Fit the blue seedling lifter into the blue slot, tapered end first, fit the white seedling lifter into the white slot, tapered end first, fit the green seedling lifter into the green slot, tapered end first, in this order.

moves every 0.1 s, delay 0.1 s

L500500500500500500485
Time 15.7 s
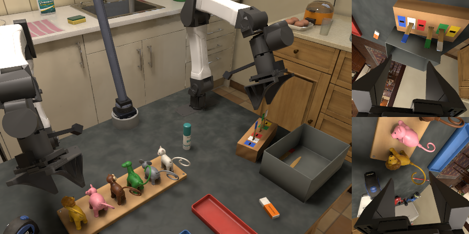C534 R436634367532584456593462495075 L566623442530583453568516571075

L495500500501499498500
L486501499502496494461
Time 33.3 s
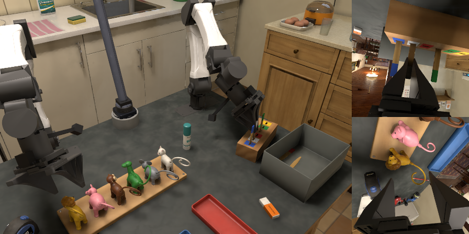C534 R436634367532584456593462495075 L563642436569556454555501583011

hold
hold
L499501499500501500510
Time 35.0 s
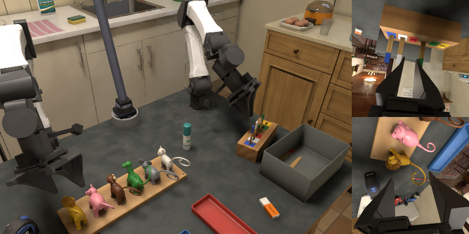C534 R436634367532584456593462495075 L560636447565563457555501583024

L511504509
hold
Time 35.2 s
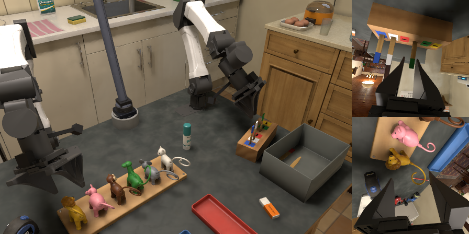C534 R436634367532584456593462495075 L564637451563565458555500583024

hold
hold
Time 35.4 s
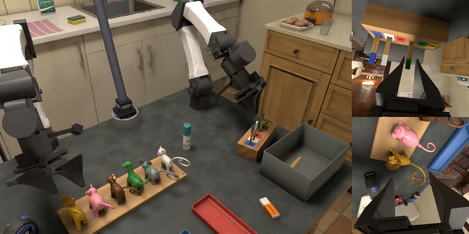C534 R436634367532584456593462495075 L565637452563565457556500583024

L503504496
L506508492500501500500
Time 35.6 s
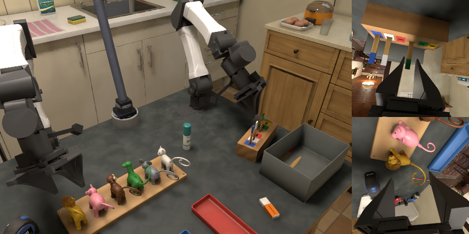C534 R436634367532584456593462495075 L565637452563565458556500583024

L509512490
L511514490500501500500
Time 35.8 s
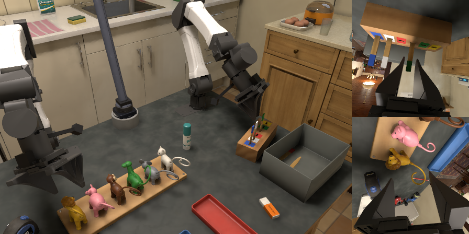C534 R436634367532584456593462495075 L566639450563565457556500583024

L511512492
L508509493
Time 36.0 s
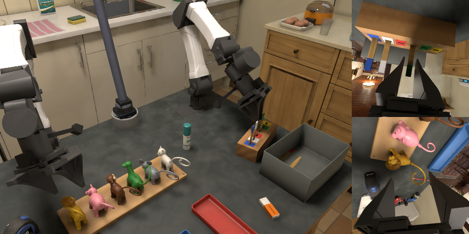C534 R436634367532584456593462495075 L568642449562566457556500583024

L506506495
L504504497
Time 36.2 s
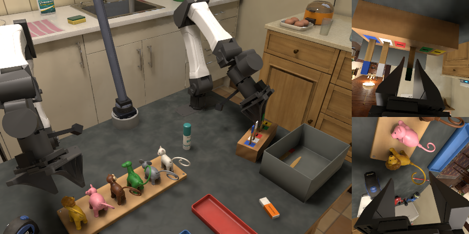C534 R436634367532584456593462495075 L570643448562565457556500583024

hold
hold
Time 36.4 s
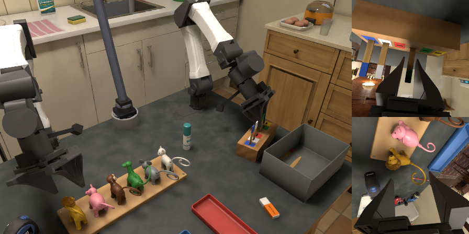C534 R436634367532584456593462495075 L571644447562565457556500583024

hold
L500500499500501500492
hold
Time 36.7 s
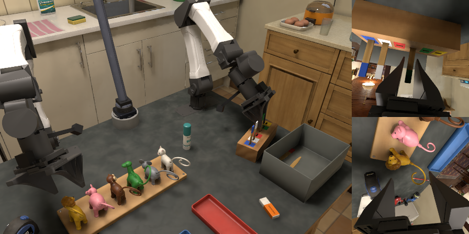C534 R436634367532584456593462495075 L571644447562565457556500583024

hold
L500500500500500500493
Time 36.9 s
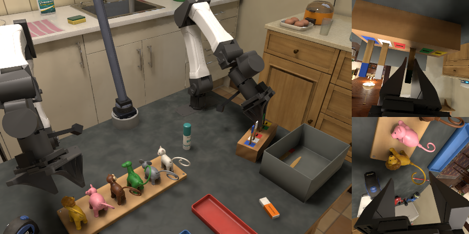C534 R436634367532584456593462495075 L571644447562566457556500583016

hold
L500500499500501500495
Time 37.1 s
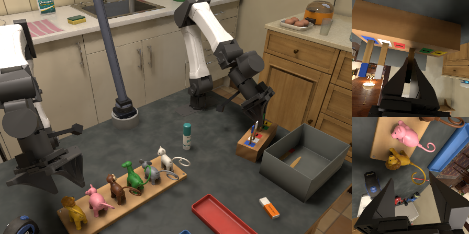C534 R436634367532584456593462495075 L571644447562566457556500583012

hold
L500500499500501500495
L500497500500500500500
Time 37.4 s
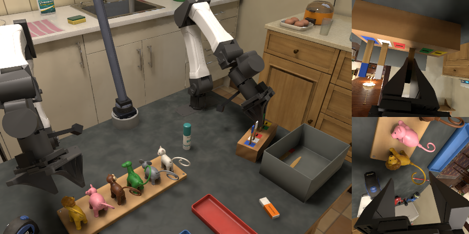C534 R436634367532584456593462495075 L571644447562566457557500582011

L501492502
L501485503501500499500
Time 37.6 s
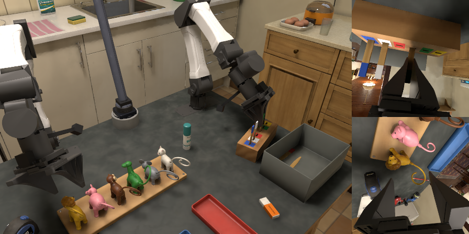C534 R436634367532584456593462495075 L571644447562566457556500583011

L501478502
L500473502
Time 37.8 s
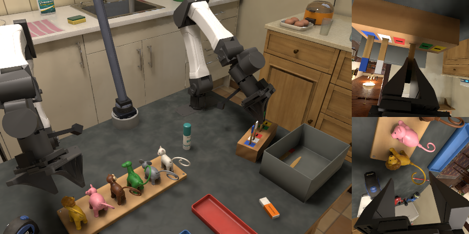C534 R436634367532584456593462495075 L571640448563565458556500583011

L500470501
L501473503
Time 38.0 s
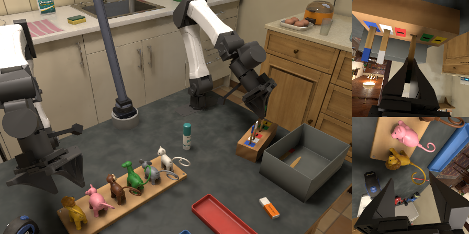C534 R436634367532584456593462495075 L571635448563565457556500583011

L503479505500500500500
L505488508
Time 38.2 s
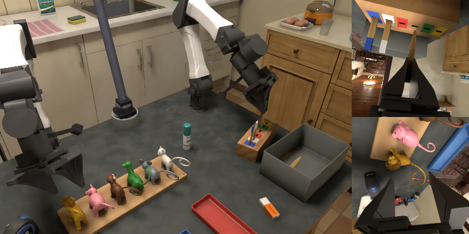C534 R436634367532584456593462495075 L571630448563565458556499583011

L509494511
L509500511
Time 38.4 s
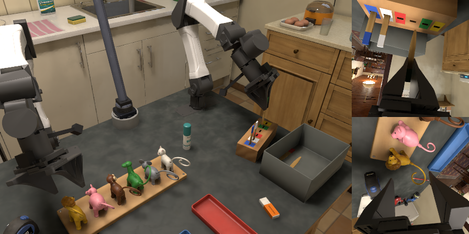C534 R436634367532584456593462495075 L572629450563565458556500583011

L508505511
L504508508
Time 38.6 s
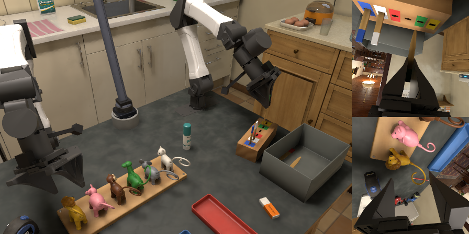C534 R436634367532584456593462495075 L574629452563565458556500583011

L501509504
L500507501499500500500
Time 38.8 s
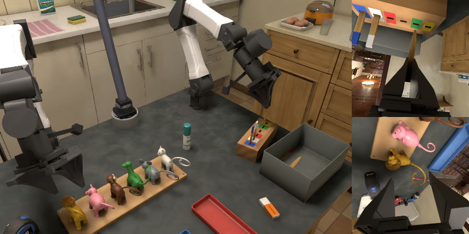C534 R436634367532584456593462495075 L575630454563566458556500583011

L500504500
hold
